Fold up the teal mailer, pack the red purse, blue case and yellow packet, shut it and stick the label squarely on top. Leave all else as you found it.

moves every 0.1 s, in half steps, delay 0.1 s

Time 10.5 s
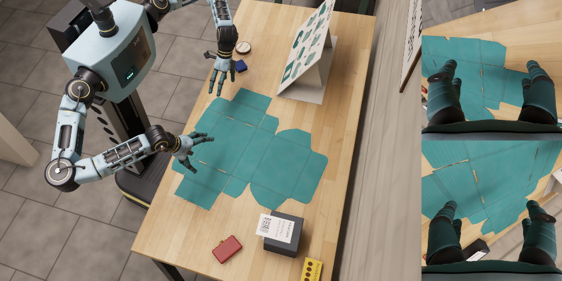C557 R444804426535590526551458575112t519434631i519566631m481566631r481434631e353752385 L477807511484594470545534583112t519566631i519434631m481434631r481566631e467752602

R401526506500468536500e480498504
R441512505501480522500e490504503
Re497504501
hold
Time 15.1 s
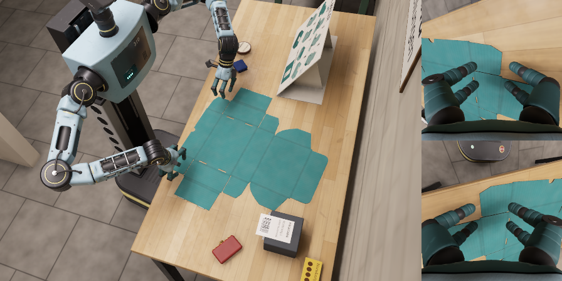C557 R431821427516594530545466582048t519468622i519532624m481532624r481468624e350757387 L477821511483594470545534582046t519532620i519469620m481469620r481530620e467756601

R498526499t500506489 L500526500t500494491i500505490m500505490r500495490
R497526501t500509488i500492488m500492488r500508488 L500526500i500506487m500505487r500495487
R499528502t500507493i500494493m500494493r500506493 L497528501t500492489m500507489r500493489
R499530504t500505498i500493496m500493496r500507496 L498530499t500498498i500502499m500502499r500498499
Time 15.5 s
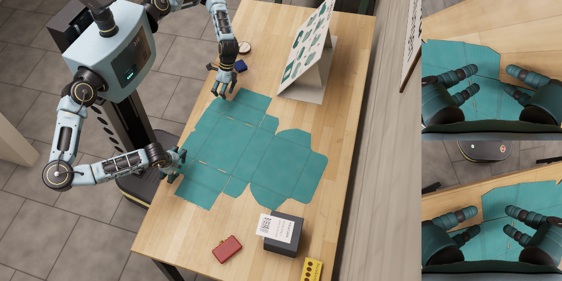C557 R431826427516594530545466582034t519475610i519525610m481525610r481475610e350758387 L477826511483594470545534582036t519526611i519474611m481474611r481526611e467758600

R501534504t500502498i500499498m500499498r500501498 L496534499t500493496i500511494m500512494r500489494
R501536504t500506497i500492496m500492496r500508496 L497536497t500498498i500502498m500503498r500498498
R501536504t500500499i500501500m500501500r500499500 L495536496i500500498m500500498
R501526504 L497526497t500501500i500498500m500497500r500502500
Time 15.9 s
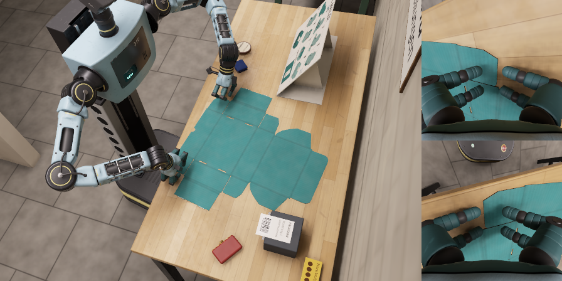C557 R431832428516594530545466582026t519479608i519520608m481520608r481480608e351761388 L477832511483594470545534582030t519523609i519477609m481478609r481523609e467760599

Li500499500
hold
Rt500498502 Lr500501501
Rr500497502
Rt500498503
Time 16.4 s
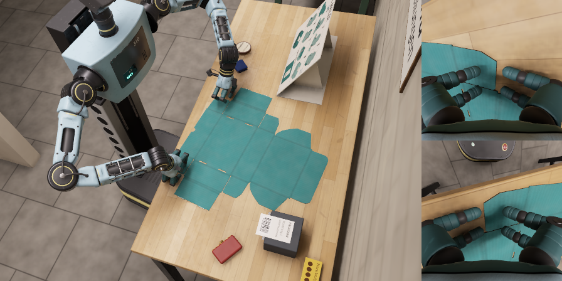C557 R431832428516594530545466583029t519478608i519523609m481523609r481479608e352762388 L476833511484594470546534582029t519522608i519477609m481477609r481522608e467761598

R499504504t500497503r500496503 L495504496t500502502r500502502
R501502509 L493502491
R504500514t500497503r500495503 L488502485
R506502519t500497503 L488502481t500502502r500502502
R508500520 L487500483t500502502r500502502
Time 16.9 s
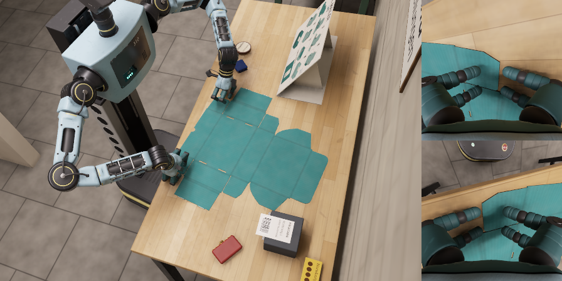C557 R432832429516594529545466583030t519477609i519523609m481523609r481477609e353762388 L475832509484594470546534582030t519523609i519477609m481477609r481522609e467762597

R506498519 L490496486r500503502
R506492515 L493490491t500502502
R502484511e506492496 L494484494
R504472512t500502499i500497499m500497499r500503499 L493472491i500501499m500501499
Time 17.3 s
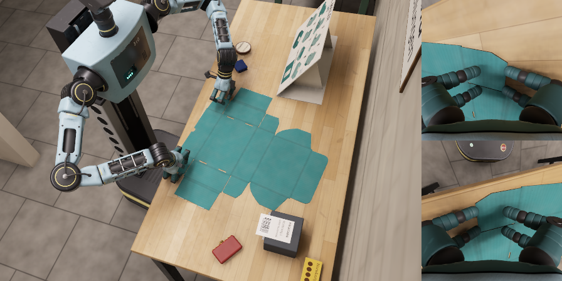C557 R433831431516594530545466583033t519474611i519523609m481523609r481474611e354763388 L474831507484594470545534582033t519526611i519477609m481477609r481526610e468763597

R504460512t500508495i500491495m500491495r500511494 L491460490t500495497i500506497m500506497r500493496
R508448520t500514490i500484489m500484489r500520487 L487448483t500489493i500513493m500513493r500484491e511486493
R513440530t500512493i500488492m500488492r500517490 L482440473i500511494m500511494r500485491
R517440538t500506498i500497499m500497499r500510496 L480440468t500494497i500503499m500503499r500491496
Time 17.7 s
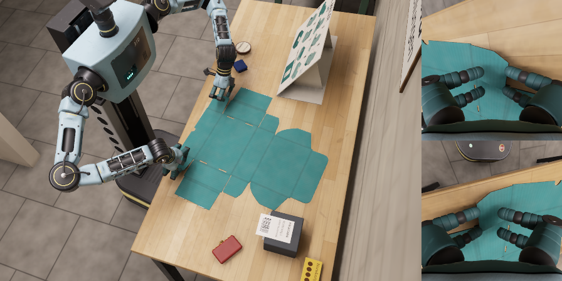C557 R433823432516594529545467583016t519479607i519511602m481511602r481483605e354760387 L474824506484594471545533583020t519522607i519486604m481486604r481522607e469760597

R517448536t500501500i500506504m500506504r500499502 L480446468t500499500i500495503m500495503r500498500
R507466515t500497502i500513507m500513507r500489506 L490466486t500502502i500489506m500490506r500506504
R493486489 L504486512i500491504
R478518467 L517518538
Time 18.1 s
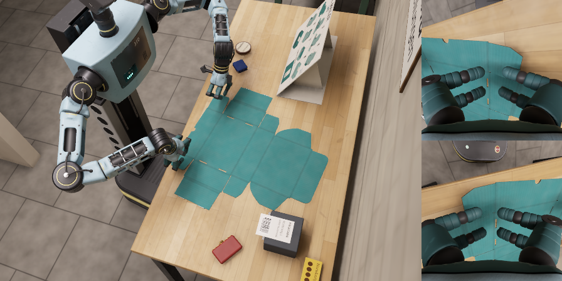C557 R435817435516594530545466582028t519477609i519521608m481521608r481479608e357760387 L473817504483594470545534582029t519523609i519478609m481479609r481522608e470760595

R470554453r500497502 L523554550m500497501
R474578459r500499501 L521578543
R486582478 L510582520
R502566505t500501500 L496564494
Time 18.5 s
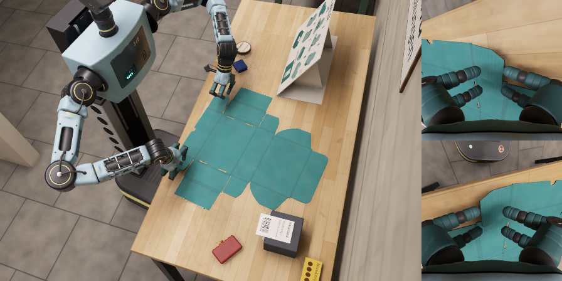C557 R431827429516594530545465582030t519476609i519523609m481523609r481477609e352759387 L476827509483594470545535582030t519523609i519477609m481477609r481523609e467759599

R514538528 L484538473
R519502543 L477502462
R523464548 L473464455
R526440553 L469440449
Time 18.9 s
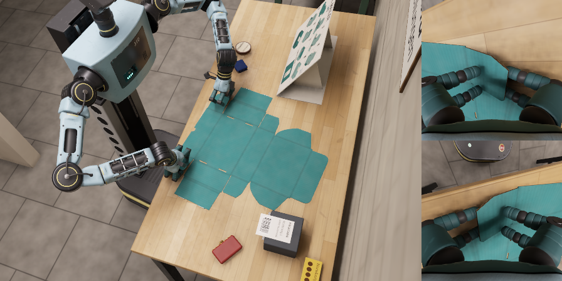C557 R435829435516594530545466582030t519477609i519523609m481523609r481477609e356764388 L472829503483594470545534582030t519523609i519477609m481477609r481523609e468763595

R532430560 L465432441
R537442570503500499500 L460442431497500501500
R540462580506500496500 L457462424492500504500
R541488582515500493500 L455488421485500507500
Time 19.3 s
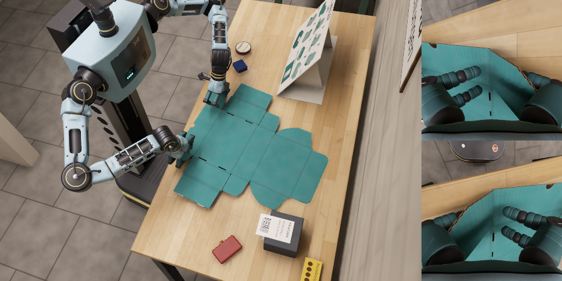C557 R441820446517593531545464582030t519477609i519523609m481523609r481476610e364766389 L466820492483593468545536582031t519524609i519477609m481477609r481524610e472766587

R539516577526500486500 L456514425474500514500t500499500
R531534564531500483500 L464534439469500517500r500498499
R523544548529500483500 L471544454469500517500t500498499r500499500e484528499
R514544532524500485500 L481544468475500512500e487520502
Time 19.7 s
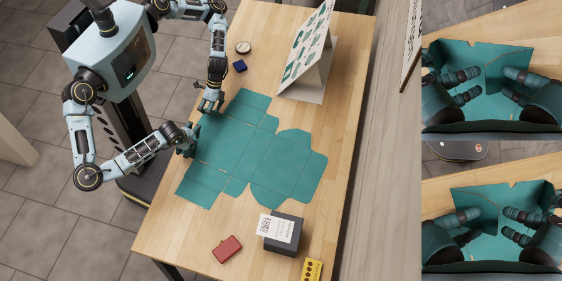C557 R446824456524587544542450576030t519477609i519523609m481523609r481477609e367772393 L461824483475587456542550576030t519523609i519477609m481477609r481523609e471772583

R508536520516500491500 L488536481482500509500
R503520510 L494518492490500503500
R498500499500500500500 L497498501500500500500t500501500
R492476487490500505500 L507476517511500493500
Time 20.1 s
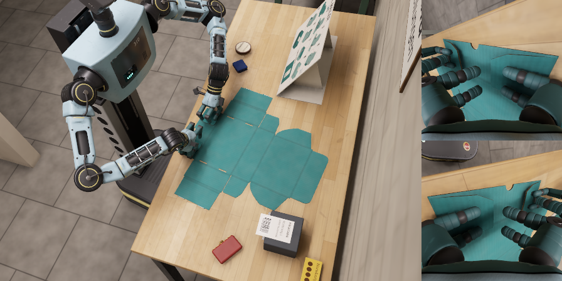C557 R447828458526583549540444573030t519477609i519523609m481523609r481477609e366775394 L460828480473583451540556572030t519523609i519477609m481477609r481522609e470774583

R483452471477500511500 L516452533524500487500r500501500
R471442450469500517500 L528442554531500483500
R459446429466500518500 L538446573534500482500
R452444418471500515500 L543444583529500485500
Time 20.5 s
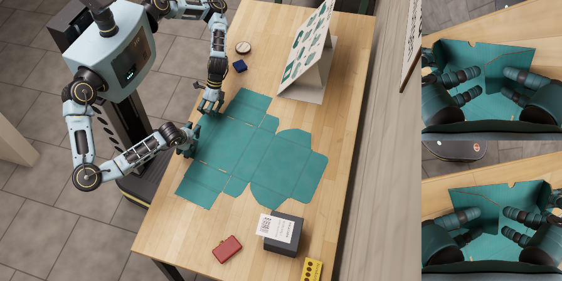C557 R443820450520591536544459580030t519477609i519523609m481523609r481477609e367770391 L465820489480591464544541580030t519523609i519477609m481477609r481523609e472768585

R455428417 L543430583
R478430418 L554430563
R518452417497500503500e494462485 L579452529
R555482415 L602482499
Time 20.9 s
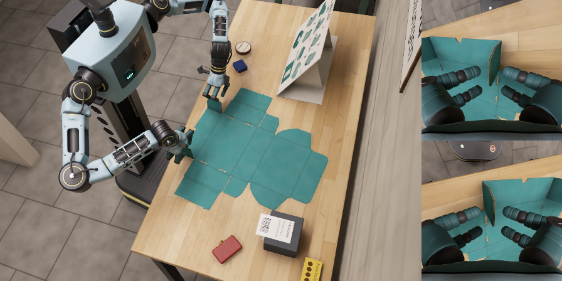C557 R440810436517594530545465582030t519477609i519523609m481523609r481477609e361761387 L474810498483594469545535582030t519523609i519477609m481477609r481523609e473760591

R579504413 L617506481
R587518414 L619518474
R588528418 L616528470
R586536422 L612536469
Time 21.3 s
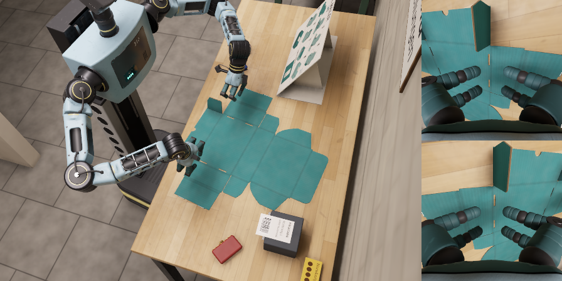C557 R453812424516594531545465582030t519477609i519523609m481523609r481477609e369762388 L492813494482594470545535582030t519523609i519477609m481477609r481523609e476762584

R588544423 L610542468
R588546423 L613546467
R590548423 L614546465
R588548424 L611548466
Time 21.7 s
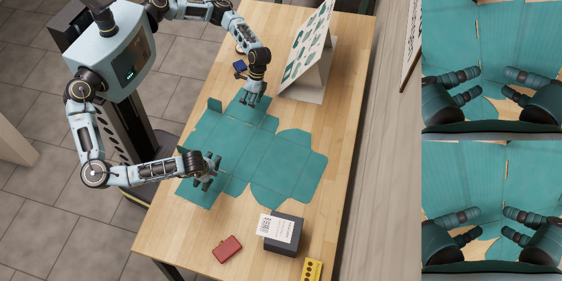C557 R469821410515594531545465582030t519477609i519523609m481523609r481477609e382765392 L512821488482594470545535582030t519523609i519477609m481477609r481523609e479765571

R589548425 L611548466
R572538438 L592540473
R545524461
L525510494
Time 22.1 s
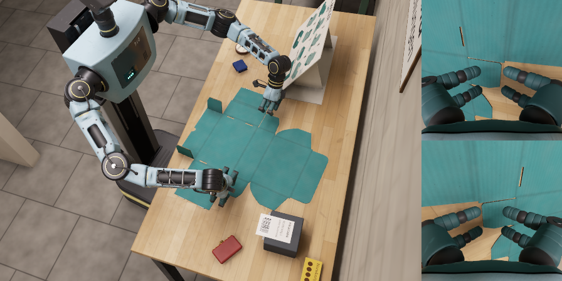C557 R480826401515594532545465582030t519477609i519523609m481523609r481477609e396765399 L526827484482594470545535582030t519523609i519477609m481477609r481523609e481765555

hold
hold
hold
R501512504 L499512497
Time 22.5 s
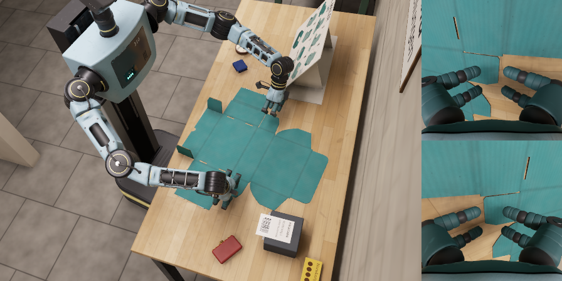C557 R480827400516594530545466582030t519477609i519523609m481523609r481477609e397765400 L527827484483594470546535582030t519523609i519477609m481477609r481523609e481765554

R502524507 L499522497
R501532509 L497532497
R501532509 L497532497
R502522511 L494524494
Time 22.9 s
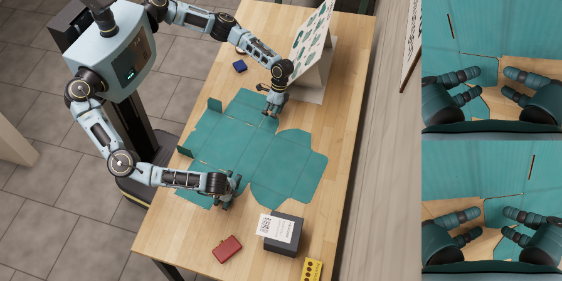C557 R481831401516594530545466582030t519477609i519523609m481523609r481477609e398767401 L527831483483594470546535582030t519523609i519477609m481477609r481523609e480767552

R504512514 L491512490
R505504517 L488504485
R508502520t500499500 L487502483t500500501
R508498520r500499501 L489498483
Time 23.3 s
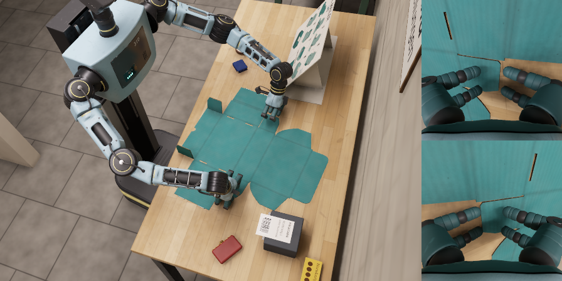C557 R482832403516594530545466582029t519478609i519523609m481523609r481478608e399767402 L525832481483594470546534582030t519523608i519477609m481477609r481523608e480767550

R506494515 L492492487
R504486512t500499501 L493484491r500500501
R502478511 L493476491t500499501
R504464514e503484492 L491464490e508484503
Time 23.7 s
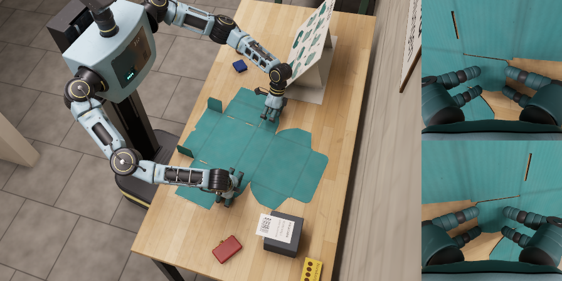C557 R483830404516594530546466582033t519474610i519523609m481523609r481474610e399767402 L525830480483594470545534582033t519526610i519477609m481477609r481525610e480767550

R504452518t500503499 L488452485
R510442527r500504499 L483442477t500496499r500496499
R515438535t500504498 L479438469t500495498
R517440536t500505498r500505498 L477440469
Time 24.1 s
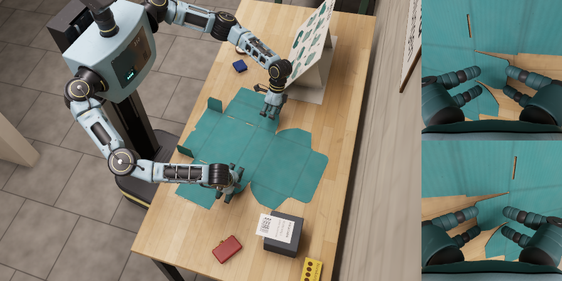C557 R484822406516594529546466582033t519474610i519523609m481523609r481474610e399764400 L524822478484594470546534582033t519526611i519477609m481477609r481526610e482764552

R514450528t500505498r500505498 L483450475t500494497r500494498
R501474504t500505499r500505499 L496476499t500495498
R486500478 L511500523
R473536457t500499500r500500501 L522538546t500501501r500501500
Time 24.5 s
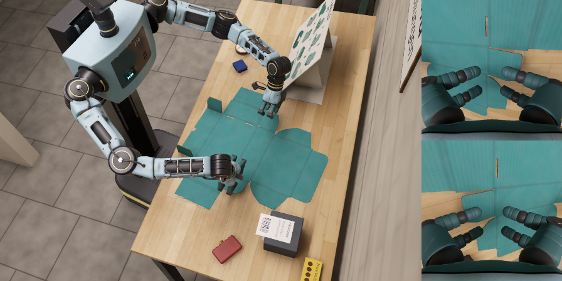C557 R485817408516594530545466582027t519480608i519523609m481523609r481479608e399762400 L523817476483594470546534582027t519520608i519477609m481477609r481521609e482762552

R468568453r500498500 L523568550t500503501
R479582469 L514582532
R494578494r500498500 L501576509
R508552520 L487550483r500501500
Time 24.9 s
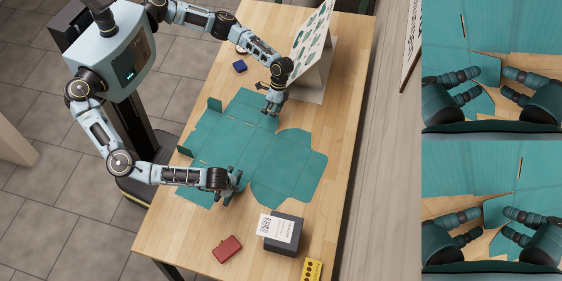C557 R482830403516594531545465582029t519478608i519523609m481523609r481477609e398766401 L526830481483594470545535582030t519523609i519477609m481477609r481522609e481766552

R517520536 L478520467
R520480545 L473480457
R525448551 L470450453
R527434558e522476503 L468434446e509476480
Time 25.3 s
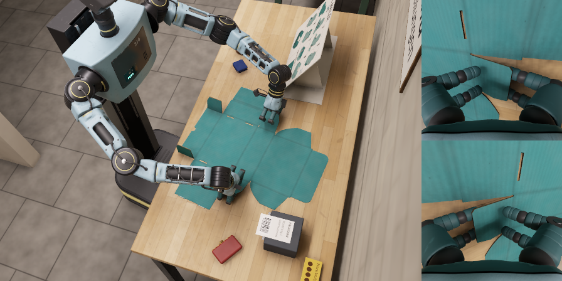C557 R485829408516594530545466582029t519478608i519523609m481523609r481477609e400767403 L523829476483594470545535582030t519523609i519477609m481477609r481523609e480766549

R533434564t500499500 L462434438
R538452574503500497500t500499501 L457450428495500502500
R541472582510500495500 L453472420490500505500
R540502580521500488500t500500501 L455500423479500512500
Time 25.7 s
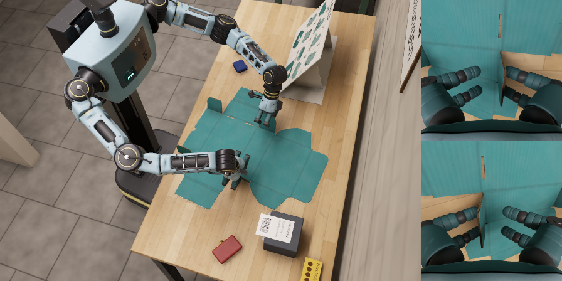C557 R492820421518593533545463581031t519476609i519523609m481523609r481476609e405764405 L516820463482593467545538581030t519523609i519477609m481477609r481523609e481764545

R535524571529500485500 L458524431471500515500
R527540556531502483500t500501500 L468540446469500517500t500499500r500499500
R518546540529502485500 L475546462471500515500
R512540525521502488500 L484540478480500510500r500499501
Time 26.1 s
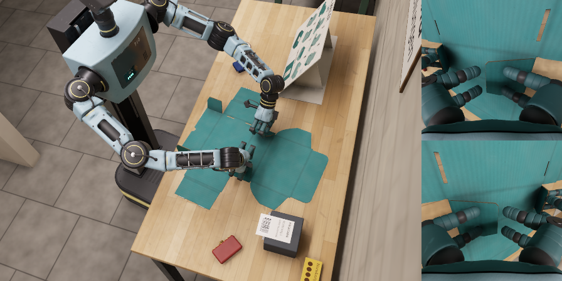C557 R497825429524586545542448575030t519477609i519523609m481523609r481477609e407769410 L511825455475585455541552575030t519523609i519477609m481477609r481523609e478768540

R505528517511500491500 L487528487487500506500
R500508506503500497500 L494508498496500501500r500500501
R495486496493500502500 L499486508505500498500
R486464480482500509500 L510462525516500491500
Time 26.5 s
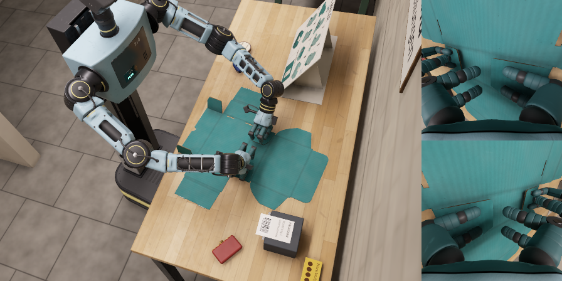C557 R497827431526584548541445573030t519477609i519523609m481523609r481477609e407770412 L510827453473583452541555573030t519523609i519477609m481477609r481522609e477770539

R476444460471500515500 L521444543529500485500r500501500
R463442436466500518500 L533442564534500482500
R453446422469500517500 L540446580532500481500r500502500
R450436417478500514500 L543438585524500487500r500501500e524456540
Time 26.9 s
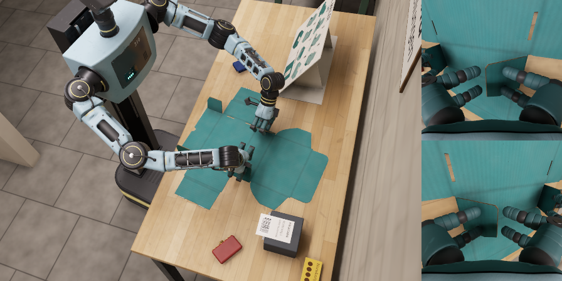C557 R493820422520592535544460580030t519477609i519523609m481523609r481477609e405765406 L515820462480591465545541580030t519523609i519477609m481477609r481523609e480765544

R456424425 L541424578
R470436447 L527436556
R482462473
hold
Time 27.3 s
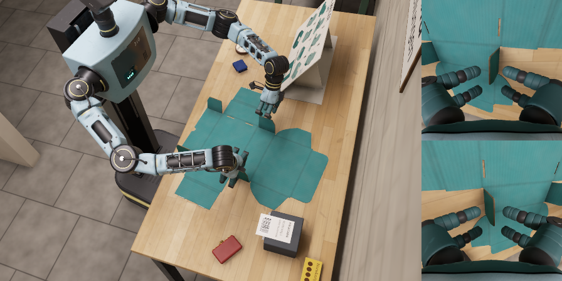C557 R487810412516594530546466582030t519477609i519523609m481523609r481477609e401761401 L520810472484594470546534582030t519523609i519477609m481477609r481524609e483760550

R496494499500500500500
hold
hold
hold
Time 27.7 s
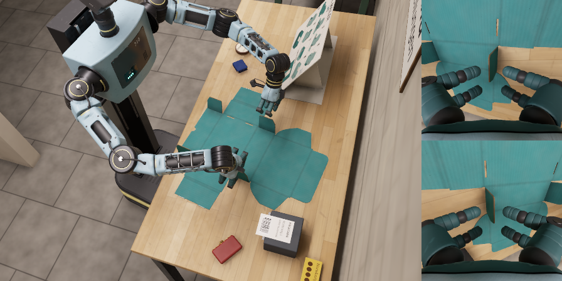C557 R487809412516594530546466582030t519477609i519523609m481523609r481477609e401760401 L520810472483594470546534582030t519523609i519477609m481477609r481524609e483759550

hold
hold
hold
L499498504
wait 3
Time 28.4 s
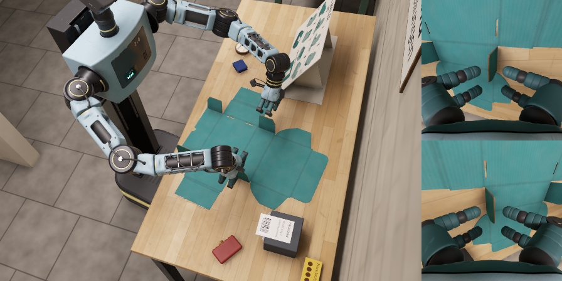C557 R487809412516594530546466582030t519477609i519523609m481523609r481477609e401760401 L521810472483594470546534582030t519523609i519477609m481477609r481524609e483759550

hold
R485486531492500504500t500494503i500506504m500506504r500495504e494492494 L489514543
R471474560485500507500t500496501i500504502m500504502r500496502 L481530585
R460462586480498510500t500485512i500516515m500516515r500484515 L475544622
R458460598477498511500t500492508i500506505m500506505r500494505 L474546637
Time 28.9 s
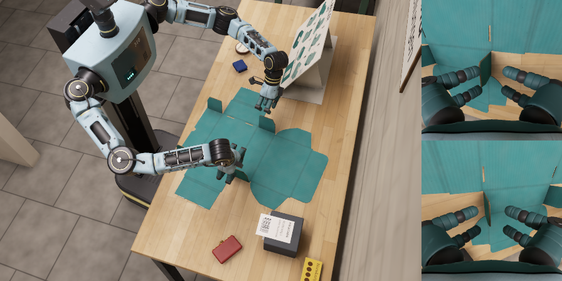C557 R484806419514596524546472584041t519471613i519529614m481529614r481472613e400759399 L519813482484594470546534582030t519523609i519477609m481477609r481524609e482762561

R462476597476500513500t500487513i500516516m500516516r500484516 L473548639
R469496595478500514500t500493508i500508508m500508508r500492508 L474550637
R475522595478500514500t500484510i500514510m500514510r500486510 L474550635
R482540593478500514500t500494507i500506506m500506506r500494506 L475550627
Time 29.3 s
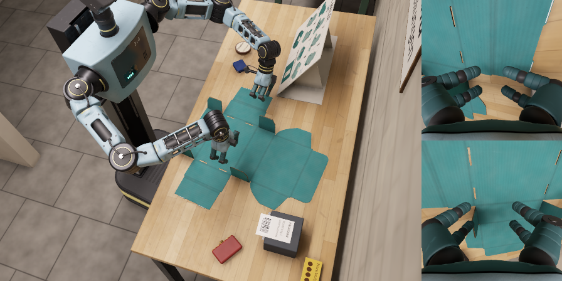C557 R479806436506599510548488587076t519453629i519545628m481545628r481455628e403759401 L515823507484594470546534582030t519523609i519477609m481477609r481524609e476763582

R486556588479498512500t500486504i500515504m500515504r500485504 L479554597
R488570576482500511500t500495502i500503502m500503502r500497502 L484556558e483498532
R492588554t500489500i500512501m500512501r500487501 L490548524
R493602532494500504500t500488500i500514500m500514500r500486500 L492538504
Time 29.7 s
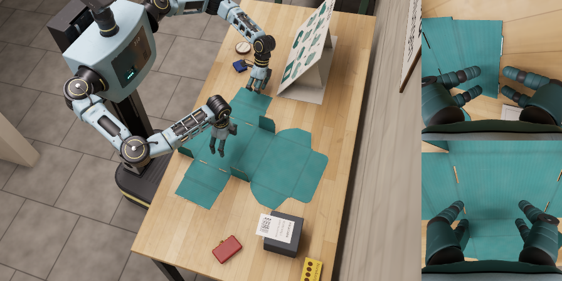C557 R477818448500600500548500587097t519442632i519555632m481555632r481445632e410762409 L512831517483594470546535582030t519523609i519477609m481477609r481524609e472763590

R495596513m500513500e502530524 L496522499
R496580505 L495510496
R497550501 L493506495t500501501
R498526499 L493506491t500502501
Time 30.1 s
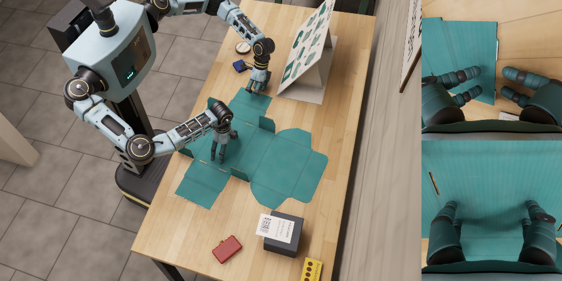C557 R477828449500600500548500588112t519433631i519566631m481566631r481433631e410766413 L512833517484594470546534582029t519522608i519477609m481477609r481522608e472763590

Rt500501500 L491504484
Rr500501500 L489504477t500502502
L486504472t500502502r500502502
L486504474
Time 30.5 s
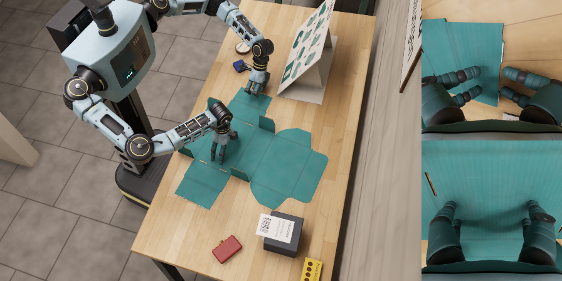C557 R477828449500600500548500588112t519433631i519566631m481566631r481433631e410767413 L511833515484594470546534582029t519522608i519477609m481477609r481522608e473764588

L490504480r500502503
Rt500502500r500502501 L492502487t500502503
Rm500501499 L494496487
L493490489
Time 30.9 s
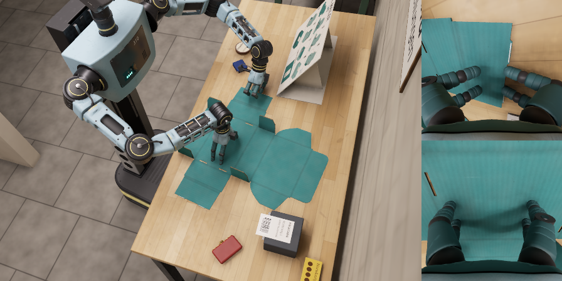C557 R477828449500600501548499588112t519433630i519566631m481566631r481433630e410767412 L510832513484594470546534582032t519525610i519477609m481477609r481525610e473764588

L493482489
Rt500503502m500501500r500503502 L494472487r500498500
Ri500499500 L493464485t500497499r500497499
L491460482t500496498r500495498
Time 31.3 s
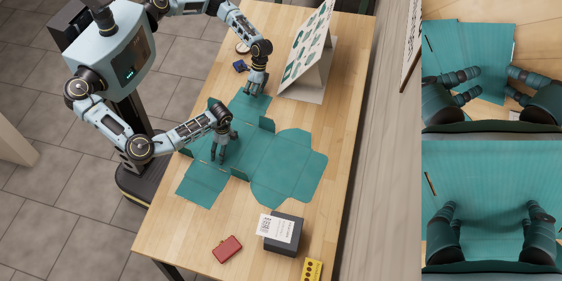C557 R477828449500600500548500588112t519433631i519566631m481566631r481433631e410767412 L510829513484594470546534582034t519527612i519477609m481477609r481527612e473763588

L487458476
L485458471t500494497r500493497
R497516497500500500500r500504502 L481458464
Rt500504502 L478462459t500493497r500493497
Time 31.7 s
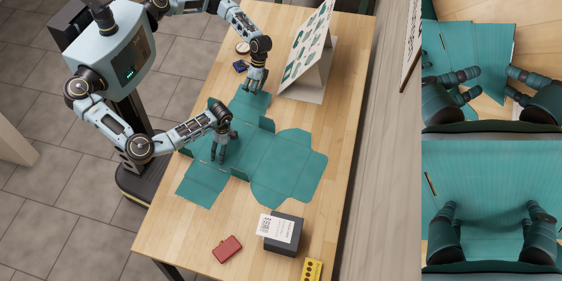C557 R477828449500600500548500588112t519433631i519566631m481565631r481433631e410767412 L509822511484594471546534582033t519526610i519477609m481477609r481526610e474761588

L477468456t500493497r500493497
R498516499r500505501 L476474454r500493498
L476482454
Rt500504501m500502500 L477486456
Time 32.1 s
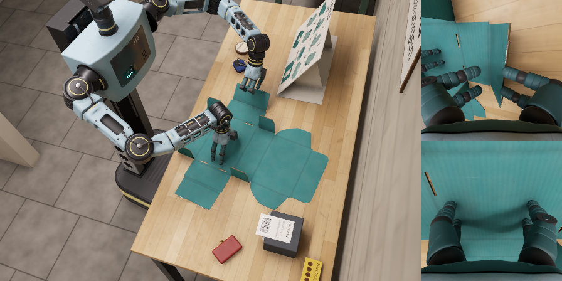C557 R477828449501600500548500588112t519433631i519566631m481566631r481433631e410767412 L505816505484594471546533582027t519520607i519477609m481477609r481520607e475761586

L485478469r500499501
Rt500504501 L495472490497498501500t500503502i500498501m500498500r500502502
L513476524492498504500t500504502r500504502
L530490555487500506500t500506503i500497502m500497501r500506503
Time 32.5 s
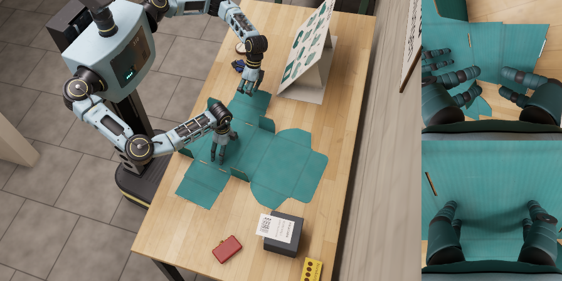C557 R477828448500600500548500588112t519434631i519567630m481567631r481434631e410767412 L505811503483593469545536582030t519522609i519476610m481475609r481521609e476760586

Rm500500499 L538518573479500512500t500506503i500497502m500497502r500507503
Ri500498501 L541542571471500515500t500504502r500505502
L533558558466500520500t500507505i500494505m500494505r500508505
Rr500504502 L524564542464500517500
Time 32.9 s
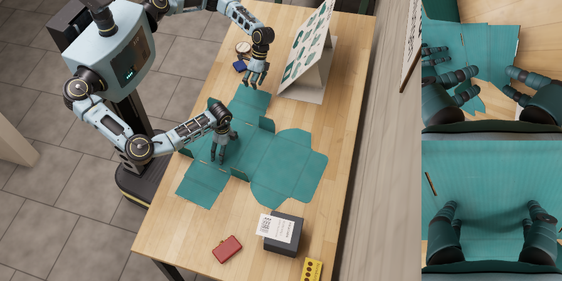C557 R477829449500600500548500588112t519434631i519567631m481567631r481434631e410767412 L510816513476587457542550576039t519527612i519473612m481473612r481527612e472760592

Rm500499500 L515548524475498512500r500505504
L507528511485498506500
Ri500498502 Lm500499501
Rm500500501
